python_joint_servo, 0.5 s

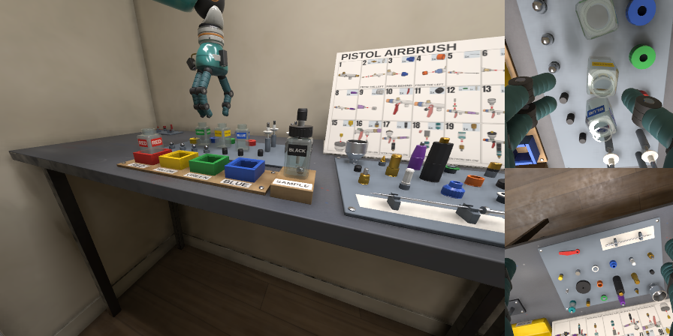R joints 147 71 -74 120 129 -98 -5, 353 -119 259, 0 0 -100, 0 100 0, 126, tips 0 -75 146, 12 74 147, -12 74 147. L joints 135 94 -106 96 -72 85 28, 509 403 110, -1 -1 -100, 100 4 -1, 58, tips 0 38 146, 12 -37 147, -12 -37 147. Torso joints 360. Base. Head 34 20. Camera 169 52 121, 77 53 -35, 56 -83 0
right.servo_j([2.564, 1.232, -1.293, 2.093, 2.248, -1.708, -0.079])
right.gripper.move(0.126)
right.move_thumb(0.000, -0.075, 0.146)
right.move_index(0.012, 0.074, 0.147)
right.move_middle(-0.012, 0.074, 0.147)
left.servo_j([2.358, 1.649, -1.844, 1.674, -1.254, 1.480, 0.488])
left.gripper.move(0.058)
left.move_thumb(0.000, 0.038, 0.146)
left.move_index(0.012, -0.037, 0.147)
left.move_middle(-0.012, -0.037, 0.147)
torso.move(0.360)
base.move(0.000, 0.000, 0.000)
head.move(0.599, 0.353)

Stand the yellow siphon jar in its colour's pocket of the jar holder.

right.servo_j([2.565, 1.232, -1.293, 2.091, 2.249, -1.708, -0.080])
left.servo_j([2.324, 1.601, -1.844, 1.625, -1.256, 1.445, 0.470])
